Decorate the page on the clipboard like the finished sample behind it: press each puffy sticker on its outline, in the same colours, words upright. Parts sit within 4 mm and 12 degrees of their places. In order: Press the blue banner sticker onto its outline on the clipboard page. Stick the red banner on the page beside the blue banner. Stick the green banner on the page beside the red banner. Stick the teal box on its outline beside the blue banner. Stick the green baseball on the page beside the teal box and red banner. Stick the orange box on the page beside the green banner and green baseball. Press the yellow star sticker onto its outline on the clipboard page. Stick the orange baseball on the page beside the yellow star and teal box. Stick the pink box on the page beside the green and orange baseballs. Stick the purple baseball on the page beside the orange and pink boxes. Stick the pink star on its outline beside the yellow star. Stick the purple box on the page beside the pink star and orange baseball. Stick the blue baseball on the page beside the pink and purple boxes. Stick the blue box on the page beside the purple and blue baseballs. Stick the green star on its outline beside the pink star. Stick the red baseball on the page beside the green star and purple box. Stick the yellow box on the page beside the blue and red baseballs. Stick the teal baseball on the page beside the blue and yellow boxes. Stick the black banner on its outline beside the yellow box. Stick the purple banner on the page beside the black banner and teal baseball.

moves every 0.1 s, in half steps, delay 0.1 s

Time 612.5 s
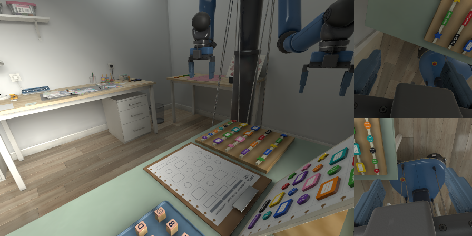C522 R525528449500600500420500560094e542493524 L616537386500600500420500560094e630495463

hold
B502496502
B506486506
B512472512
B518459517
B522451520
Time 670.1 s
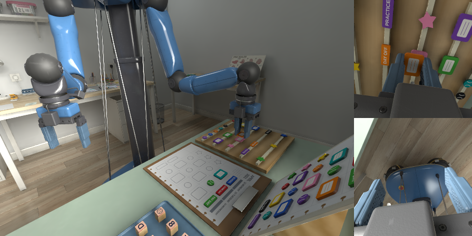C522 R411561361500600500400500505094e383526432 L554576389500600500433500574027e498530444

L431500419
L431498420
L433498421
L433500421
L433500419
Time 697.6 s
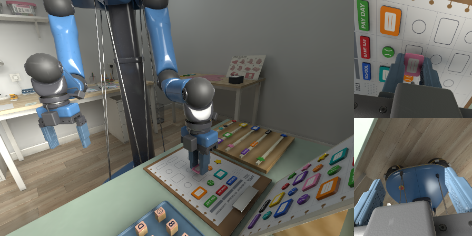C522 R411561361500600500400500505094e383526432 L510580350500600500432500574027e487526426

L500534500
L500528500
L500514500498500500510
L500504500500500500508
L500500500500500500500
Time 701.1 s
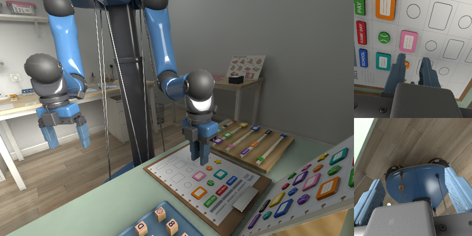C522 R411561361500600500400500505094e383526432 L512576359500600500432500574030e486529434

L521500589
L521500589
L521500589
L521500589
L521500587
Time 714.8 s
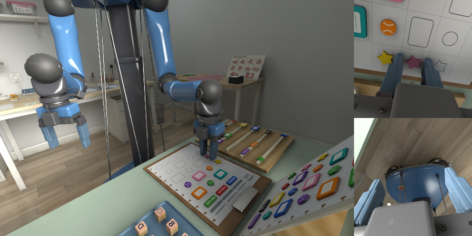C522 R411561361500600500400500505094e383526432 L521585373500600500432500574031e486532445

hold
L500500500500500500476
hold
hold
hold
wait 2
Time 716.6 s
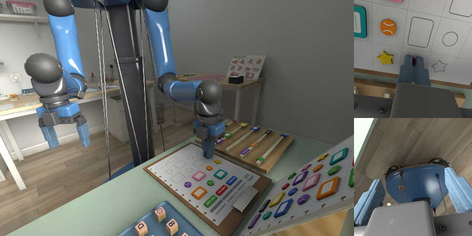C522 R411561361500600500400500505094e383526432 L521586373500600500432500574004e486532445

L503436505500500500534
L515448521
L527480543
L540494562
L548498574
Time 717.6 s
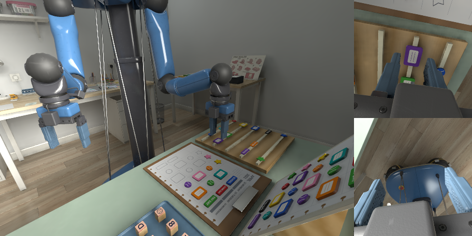C522 R411561361500600500400500505094e383526432 L534576393500600500433500574038e484534454

L500500500
L500502502
L500516502
L500530500
L500530500
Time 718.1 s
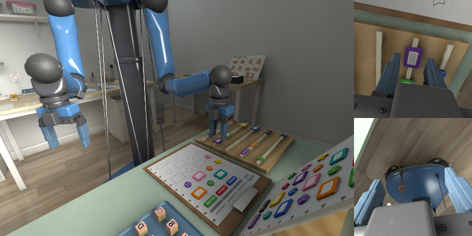C522 R411561361500600500400500505094e383526432 L534579394500600500433500574038e484534454

L500522500
L500512500
hold
hold
L500500500500500500462
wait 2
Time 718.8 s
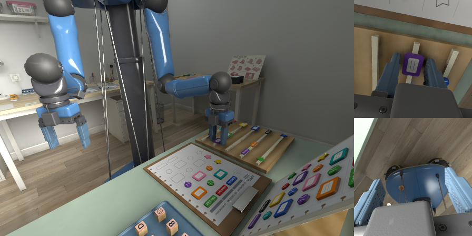C522 R411561361500600500400500505094e383526432 L534583393500600500432500574038e484534455

hold
hold
hold
L500496500
L500486500
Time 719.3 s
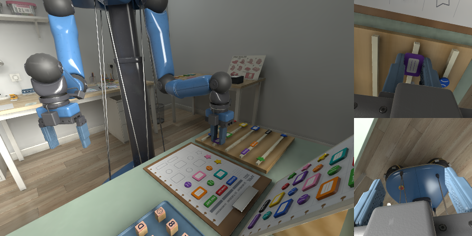C522 R411561361500600500400500505094e383526432 L534583393500600500432500574027e484534455

L496476497
L485472483
L470472464
L456480441
L442494427
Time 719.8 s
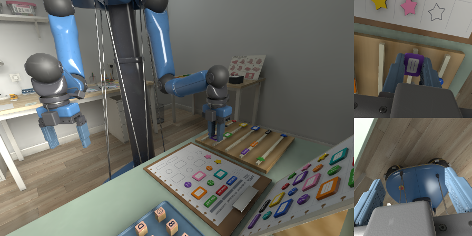C522 R411561361500600500400500505094e383526432 L528576386500600500432500574027e485533451

L437504420
L439510424
L447516435
L460520450
L479514472
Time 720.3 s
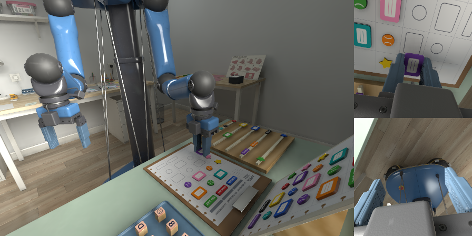C522 R411561361500600500400500505094e383526432 L513580367500600501432500574027e485531441

hold
hold
hold
hold
hold
L500518500
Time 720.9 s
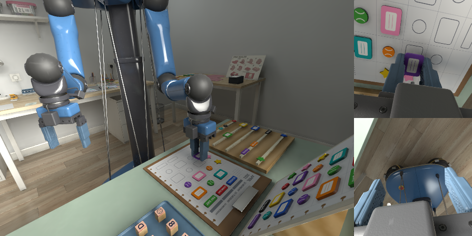C522 R411561361500600500400500505094e383526432 L512580366500600500432500574027e485531440

L500534502
L500528502
L500514500500500500510
L500506500500500500508
hold
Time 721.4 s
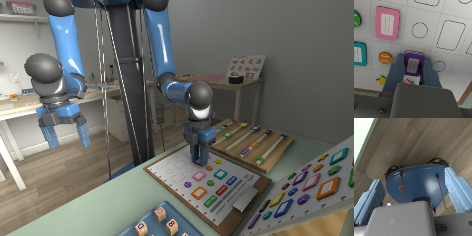C522 R411561361500600500400500505094e383526432 L512586366500600500432500574027e485531441

hold
hold
hold
L500498500
L500494500
L500492500
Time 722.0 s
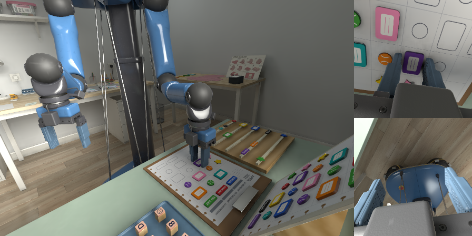C522 R411561361500600500400500505094e383526432 L512586366500600500432500574035e485531441

L500494500
L500496500
hold
hold
L500500502500500500477
hold
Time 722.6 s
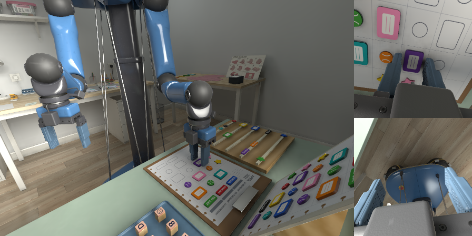C522 R411561361500600500400500505094e383526432 L512585366500600500432500574035e485531441

hold
hold
hold
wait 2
L500502500
hold
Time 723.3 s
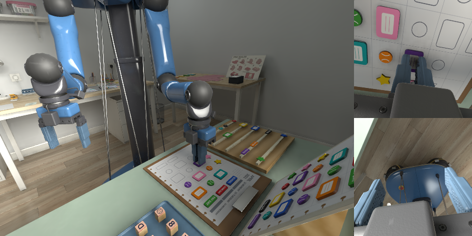C522 R411561361500600500400500505094e383526432 L512585366500600500432500574012e485532441

L500502500
L500502500
L500502500
L500502500
L500504500
hold
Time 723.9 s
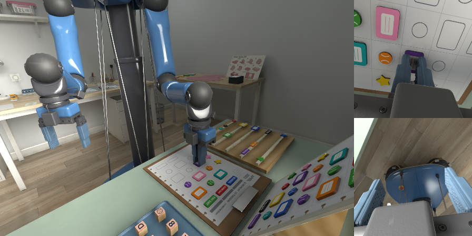C522 R411561361500600500400500505094e383526432 L512586366500600500432500574012e485531441

hold
L500468500
L501436504500500500518
L508448522
L518480546
L528496570
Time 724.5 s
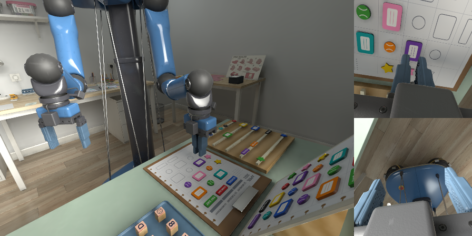C522 R411562361500600500400500505094e383526432 L513577368500600500433500574019e485532441

L533498585
L537500590
L537500588
L535500590
L535500588
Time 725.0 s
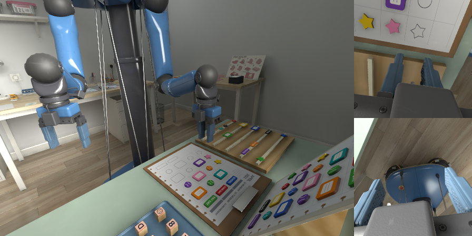C522 R411561361500600500400500505094e383526432 L523576392500600500432500574030e479535459

L531500577
L524500561
L512500535
L504500509
hold
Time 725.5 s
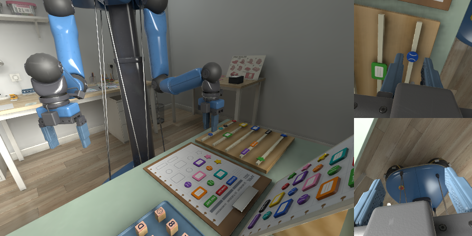C522 R411561361500600500400500505094e383526432 L529576408500600500432500574030e475535465

hold
L500516500
L500532500
L500532500
L500522500
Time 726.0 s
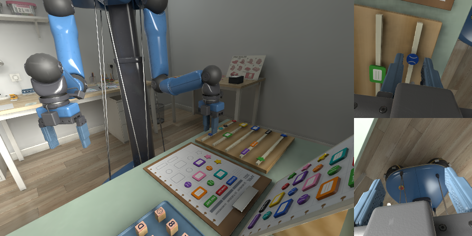C522 R411561361500600500400500505094e383526432 L529580408500600500433500574030e475535465

L500512500
hold
hold
L500498500500500500470
hold
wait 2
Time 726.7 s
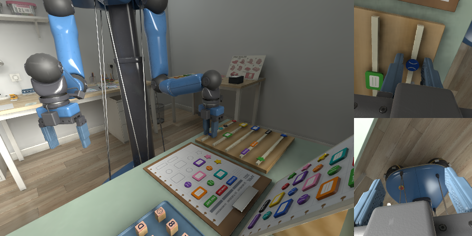C522 R411561361500600500400500505094e383526432 L529583408500600500432500574030e475535465

hold
hold
L500498500
L500488500
L498478498
L489472482
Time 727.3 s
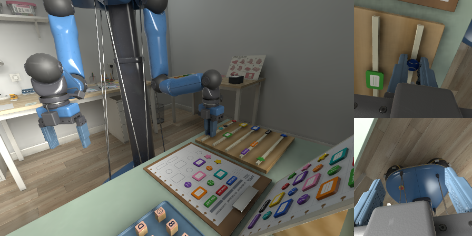C522 R411561361500600500400500505094e383526432 L529582408500600500432500574018e475535465

L479472460
L467482435
L458492419
L455496413
L453498410
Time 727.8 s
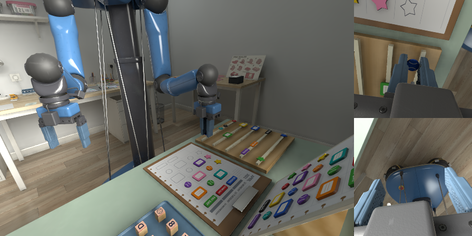C522 R411561361500600500400500505094e383526432 L522576394500600501433500574018e479535459

L453500410
L453500412
L453506412
L456512415
L463516426
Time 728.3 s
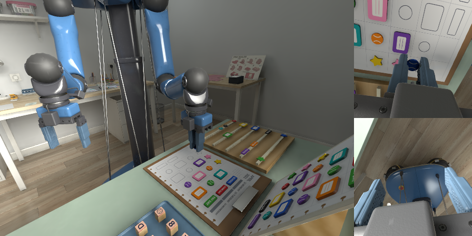C522 R411561361500600500400500505094e383526432 L508577367500600501432499574018e484531440

L470518444
L483512471
L496504491
hold
hold
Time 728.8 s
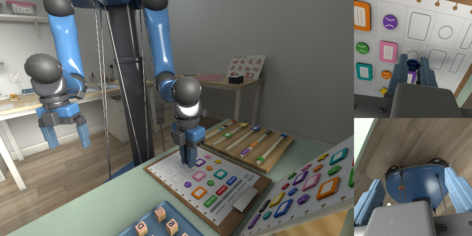C522 R411562361500600500400500505094e383526432 L502580357500600501432500574018e484530434

hold
L500518500
L500534500
L500528500
L500514500498500500510
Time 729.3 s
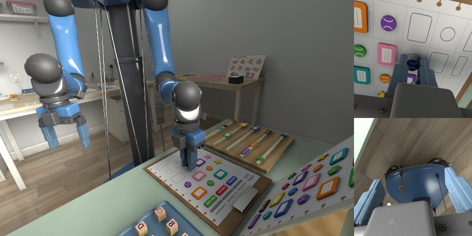C522 R411562361500600500400500505094e383526432 L502585357500600501432499574018e484530435

L500506500498500500508
hold
hold
hold
hold
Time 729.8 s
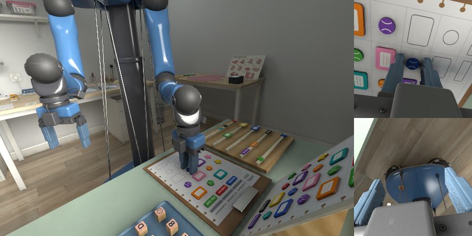C522 R411561361500600500400500505094e383526432 L503586357500600500432500574026e484530435

L500498502
L500494502
L500492500
L500494500
L500496500
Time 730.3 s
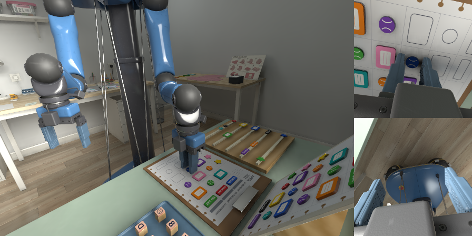C522 R411561361500600500400500505094e383526432 L503585357500600500432500574026e484530435

hold
hold
L500498500500500500481
hold
hold
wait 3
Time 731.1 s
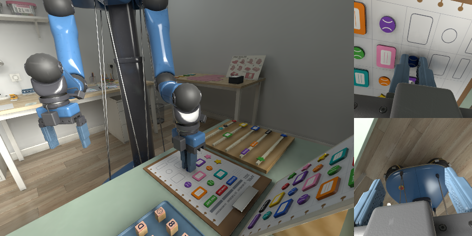C522 R411561361500600500400500505094e383526432 L503585357500600500432500574008e484530435

L500502502
L500504502
L500504500
hold
L500502500
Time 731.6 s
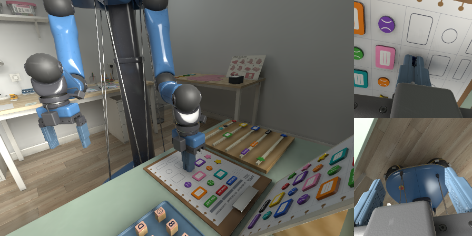C522 R411561361500600500400500505094e383526432 L503586357500600500432500574005e484530435

hold
hold
L500504502
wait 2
L500468502
L503436505502500500533
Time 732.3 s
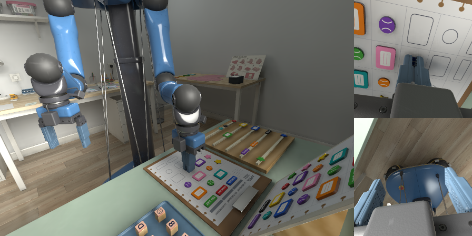C522 R411561361500600500400500505094e383526432 L502585358500600500432500574005e484530435

L523448516
L545480534
L566496551
L580498561
L586500566
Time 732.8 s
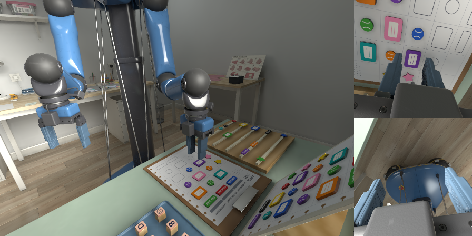C522 R411561361500600500400500505094e383526432 L512576364500600500433500574038e485531438

L586500566
L584500566
L584498564
L586498564
L586500566
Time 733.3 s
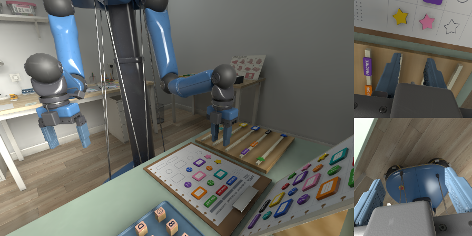C522 R411561361500600500400500505094e383526432 L535576382499600500433500574038e489532446

L586500566
L586500566
L586500564
L584500564
L584498566
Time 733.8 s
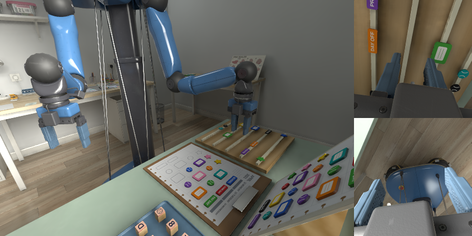C522 R411561361500600500400500505094e383526432 L561576402499600500433500574038e499531448

L584498564
L573498556
L557500543
L532500524
hold
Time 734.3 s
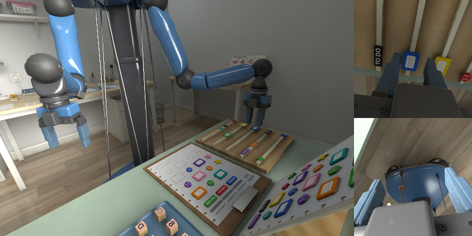C522 R411561361500600500400500505094e383526432 L579576417499600500433500574038e508528449

hold
hold
L498516498
L500532498
L500532500
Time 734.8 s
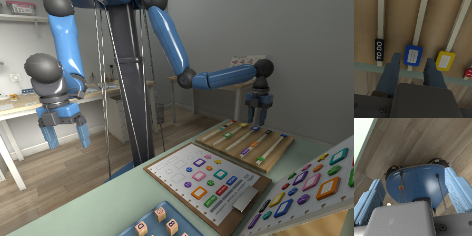C522 R411561361500600500400500505094e383526432 L581579417500600500433500574038e508528449

L500522500
L498512500
hold
hold
L500498500500500498462
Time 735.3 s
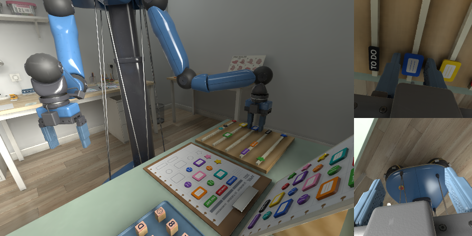C522 R411561361500600500400500505094e383526432 L581583417500600500432500574038e508528449

hold
hold
hold
hold
hold
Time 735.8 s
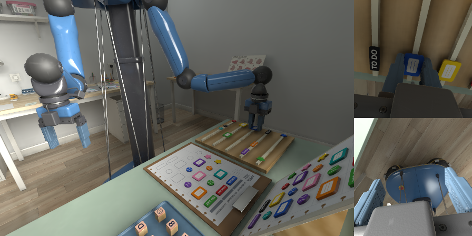C522 R411561361500600500400500505094e383526432 L581583417501600500432500574027e507528449

L500498500
L502488500
L498476498
L480470486
L459472468
L438482452
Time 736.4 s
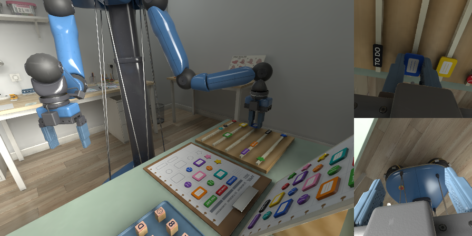C522 R411561361500600500400500505094e383526432 L579579416501600500432500574027e506529449

L420492439500500502500
L412498433
L412500433
L415500432
L415500432
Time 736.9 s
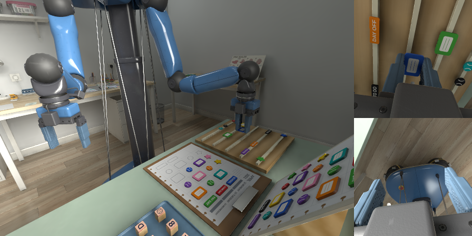C522 R411561361500600500400500505094e383526432 L558576400501600501432500574027e496531448

L414500434
L414500434
L415500432
L413500431
L415498432
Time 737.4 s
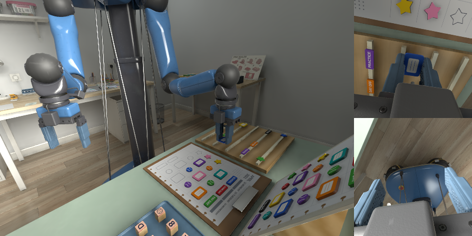C522 R411561361500600500400500505094e383526432 L534576381501600501432500574027e489532445

L414498434
L414500434
L415500432
L415504432
L416510434
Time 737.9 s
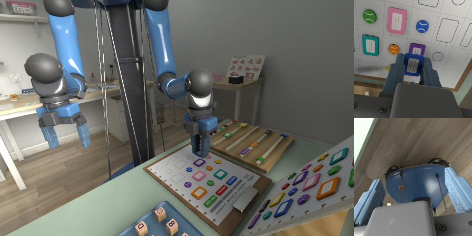C522 R411561361500600500400500505094e383526432 L508576360501600501432500574027e484530434

L429516444
L447520458
L472514477
hold
hold
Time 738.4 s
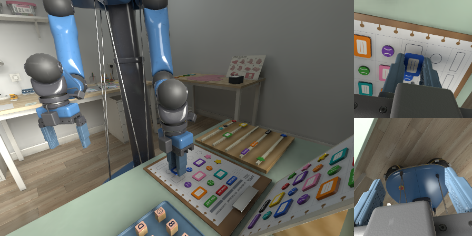C522 R411562361500600500400500505094e383526432 L493581349500600501432500574027e482527428

hold
hold
hold
L498518500
L498534500
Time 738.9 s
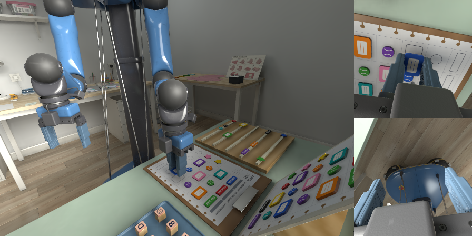C522 R411561361500600500400500505094e383526432 L493581349500600500432500574027e482527428

L500528500
L500514500498500500510
L500504500498500500508
hold
hold
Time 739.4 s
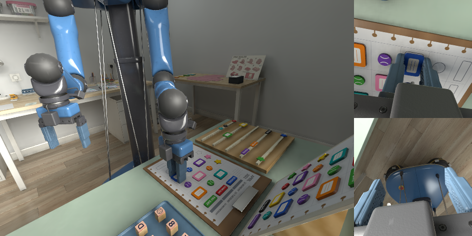C522 R411561361500600500400500505094e383526432 L493586349500600500432500574036e482528428

hold
L500496500
L500492500
hold
L502496502
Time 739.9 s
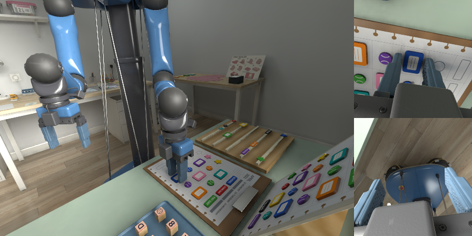C522 R411561361500600500400500505094e383526432 L493585349500600500432500574035e482528428

L502498502500500500477
hold
hold
hold
hold
hold
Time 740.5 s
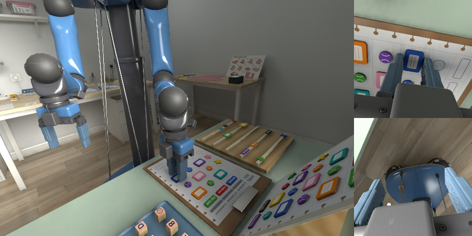C522 R411561361500600500400500505094e383526432 L493585349500600500432500574023e482528428

hold
L500502500
L500504500
hold
L500502500
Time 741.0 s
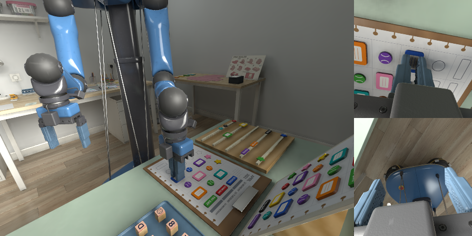C522 R411561361500600500400500505094e383526432 L493586349500600500432500574012e482528428

hold
L500502500
L500504500
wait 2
L500468500
L504436501500500500522
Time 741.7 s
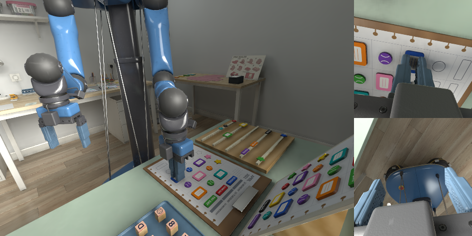C522 R411561361500600500400500505094e383526432 L493585349500600500432500574012e482527428

L524448504
L549478511
L574494515
L593498517
L599500516
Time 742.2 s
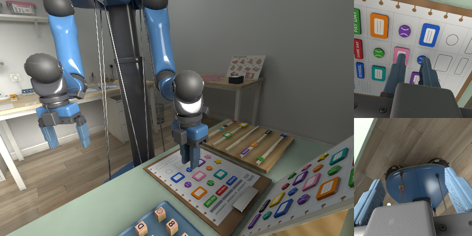C522 R411561361500600500400500505094e383526432 L509576352500600500432500574034e487527428

L598500518
L596500519
L598500518
L599498516
L596500517
